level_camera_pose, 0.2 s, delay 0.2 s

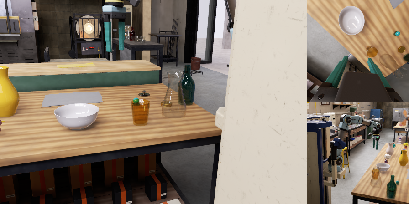R -133 94 936, 0 100 0, 50 0 87, 61. Camera 415, 1 30 95, 100 -2 0
R467524484500600500550500587061

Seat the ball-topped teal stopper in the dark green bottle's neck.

R469525509500600501566499576058
